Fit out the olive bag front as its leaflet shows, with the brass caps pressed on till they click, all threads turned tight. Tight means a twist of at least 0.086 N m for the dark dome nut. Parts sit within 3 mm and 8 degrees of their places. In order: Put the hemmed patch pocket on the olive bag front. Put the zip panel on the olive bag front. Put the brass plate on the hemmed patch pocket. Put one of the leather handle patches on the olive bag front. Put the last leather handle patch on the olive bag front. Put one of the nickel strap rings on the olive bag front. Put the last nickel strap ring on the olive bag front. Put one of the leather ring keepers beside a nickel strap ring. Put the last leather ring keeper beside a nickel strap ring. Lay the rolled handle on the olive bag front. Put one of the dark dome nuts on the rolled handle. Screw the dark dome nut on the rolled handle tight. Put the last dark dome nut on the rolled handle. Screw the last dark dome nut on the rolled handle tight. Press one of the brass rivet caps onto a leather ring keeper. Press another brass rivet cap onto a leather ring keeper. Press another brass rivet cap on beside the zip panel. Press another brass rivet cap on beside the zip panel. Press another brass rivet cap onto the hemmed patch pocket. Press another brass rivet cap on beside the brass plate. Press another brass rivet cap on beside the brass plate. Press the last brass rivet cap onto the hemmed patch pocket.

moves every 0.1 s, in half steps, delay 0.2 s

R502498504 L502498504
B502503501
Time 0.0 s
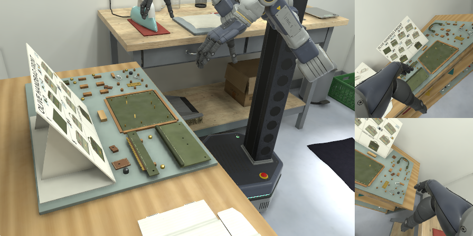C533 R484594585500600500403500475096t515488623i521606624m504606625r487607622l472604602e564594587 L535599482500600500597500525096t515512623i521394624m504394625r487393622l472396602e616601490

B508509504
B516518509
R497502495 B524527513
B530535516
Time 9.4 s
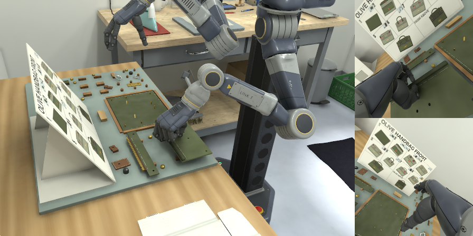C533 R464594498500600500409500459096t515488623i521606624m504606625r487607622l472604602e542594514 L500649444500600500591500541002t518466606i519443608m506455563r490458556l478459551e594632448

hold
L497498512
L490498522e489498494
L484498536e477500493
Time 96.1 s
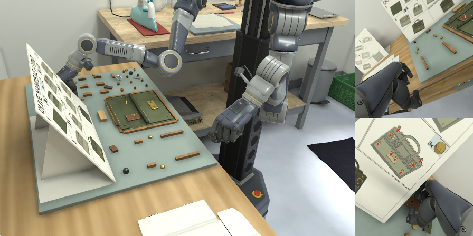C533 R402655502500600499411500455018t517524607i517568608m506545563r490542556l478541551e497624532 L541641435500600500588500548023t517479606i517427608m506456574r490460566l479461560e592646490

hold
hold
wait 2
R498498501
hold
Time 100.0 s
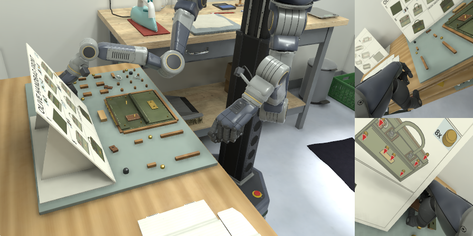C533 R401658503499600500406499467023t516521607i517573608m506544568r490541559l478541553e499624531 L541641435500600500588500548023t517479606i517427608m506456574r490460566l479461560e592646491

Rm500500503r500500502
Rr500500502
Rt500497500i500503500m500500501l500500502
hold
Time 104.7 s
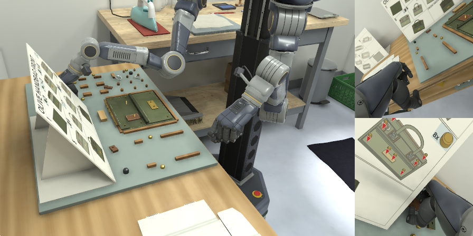C533 R402657503498600499406498465017t517524607i517568608m506544565r490542558l479540553e499625532 L541641435500600500588500548023t517479606i517427608m506456574r490460566l479461560e592646491

R498472514
R496482529
R497490541l500501499
R503496549e501506506
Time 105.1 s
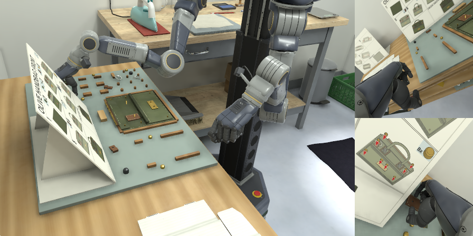C533 R401650505497600499406497465018t517524607i518568608m506545563r490543556l478541552e498624531 L541641435500600500588500548023t517479606i517427608m506456574r490460566l479461560e592646491

R519498551e513514509
R543500546e532526516
R563500537500494500500
R574500525500484500500
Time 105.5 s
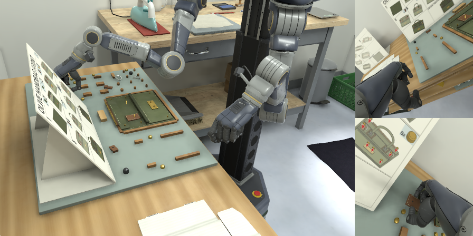C533 R404650515497600499406497465018t517524607i518568608m506545563r490543556l478542551e499626533 L541641435500600500588500548023t517479606i517427608m506456574r490460566l479461560e592646491

R574500512501468497500
R569500497501452497500
R564500486501440497500
R562500482501434497500
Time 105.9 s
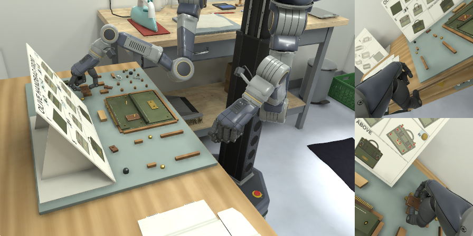C533 R419650519498600499414498449018t517524607i518568608m506545563r490543556l478542551e508634540 L542641435500600500588500548023t517479606i517427608m506456574r490460566l479461560e592646490

R563500479501430497500e495504509
R563498479499430498500
R562498478499430498500
R562500478501430497500
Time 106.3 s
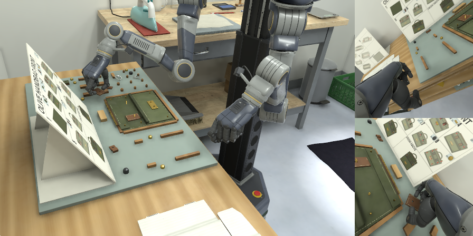C533 R431650516499600500444499417018t517524607i518568608m506545563r490543556l478542551e510637545 L541641435500600500588500548023t517479606i517427608m506456574r490460566l479461560e592646490

R561500480501430497500
R561498480501430497500
R557500480501436497500e491494491
R546502485499448498500e493496494
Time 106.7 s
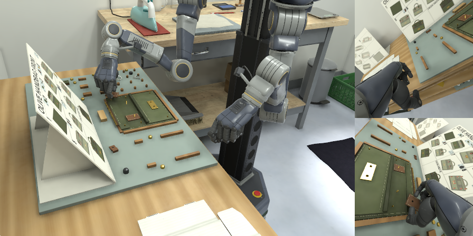C533 R445650511499600500494500400018t517524607i518568608m506545563r490543556l478542551e508637546 L541641435500600500588500548023t517479606i517427608m506456574r490460566l479461560e592646491

R536504488499460498500e484508523
R523506494500474500500e482514533
R514508498500484500500e490508520
R508504498e494502507
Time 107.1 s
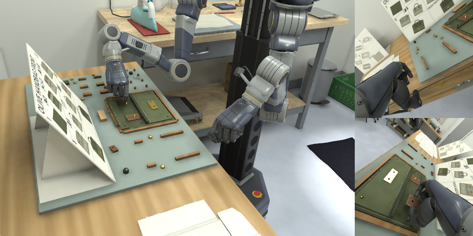C533 R456650507500600500536500407018t517524607i518568608m506545563r490543556l478542551e505638547 L541641435500600500588500548023t517479606i517427608m506456574r490460566l479461560e592645491

hold
R501500502499500498500
hold
hold
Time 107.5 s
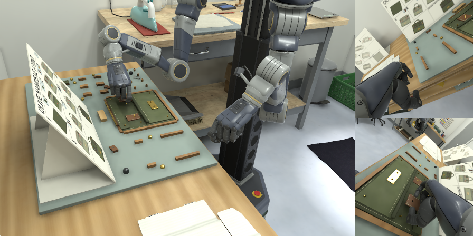C533 R458651507500600500541500409018t517524607i518568608m506545563r490543556l478542551e504639550 L541641435500600500588500548023t517479606i517427608m506456574r490460566l479461560e592646491

hold
R500500500500502500500
R500502500
R501506502500502500500
R501508502
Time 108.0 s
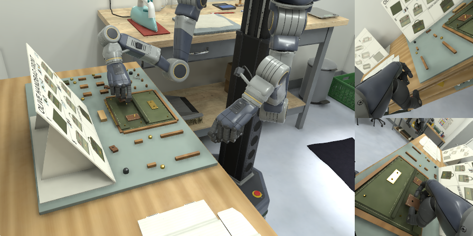C533 R457652507501600500541500409018t517524607i518568608m506545563r490543556l478542551e504639550 L541641435500600500588500548023t517479606i517427608m506456574r490460566l479461560e592646490

R500508500
R500508500
R501508502
R501508502
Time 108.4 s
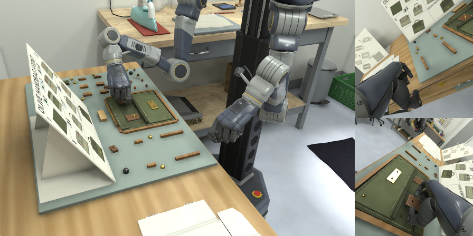C533 R457653506501600500540500408018t517524607i518568608m506545563r490543556l478542551e504639551 L541641435500600500588500548023t517479606i517427608m506456574r490460566l479461560e592646490

R501510502
R501510502
R501506502
R501504502
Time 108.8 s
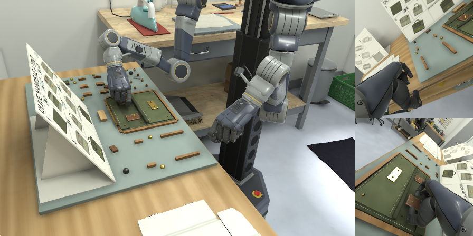C533 R457655506501600500540500408018t517524607i518568608m506545563r490543556l478542551e505640552 L541641435500600500588500548023t517479606i517427608m506456574r490460566l479461560e592646490

hold
hold
R501498502501502502500
hold
